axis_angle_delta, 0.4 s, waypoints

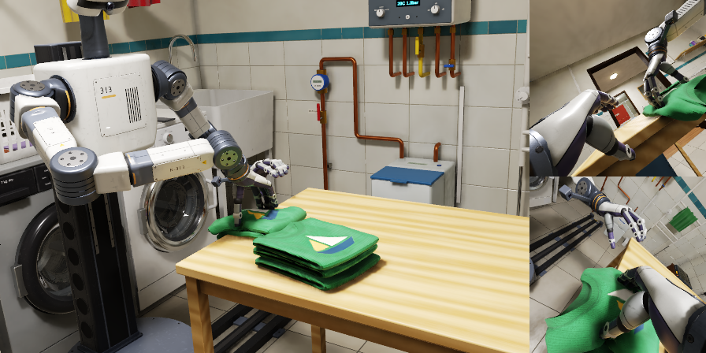R 523 51 823, 0 0 -100, -7 100 0, 95, tips 16 -9 124, 21 101 125, 4 102 126, -13 102 122, -28 100 105. L 466 222 835, 84 -32 -43, -40 15 -90, 90, tips 15 6 124, 21 -99 126, 4 -99 126, -12 -100 122, -28 -99 105. Base. Camera 1397 -950 1314, -61 74 -28, 78 62 -7

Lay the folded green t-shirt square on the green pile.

right position: -0.1 0.0 -0.2; rotation: 0.69 0.69 -0.23 0.3; gripper: 9.2; thumb: 0.1 0.2 0.1; index: 0.0 0.1 0.0; middle: 0.0 0.0 0.0; ring: 0.0 0.0 0.0; little: 0.0 0.1 -0.1
left position: 0.1 -3.8 -2.5; rotation: -0.32 -0.91 0.27 11.7; gripper: 9.0; thumb: 0.0 0.0 0.0; index: 0.0 0.0 0.0; middle: 0.0 0.0 0.0; ring: 0.0 0.0 -0.1; little: 0.0 -0.1 0.0
base: 0.0 0.0 0.0
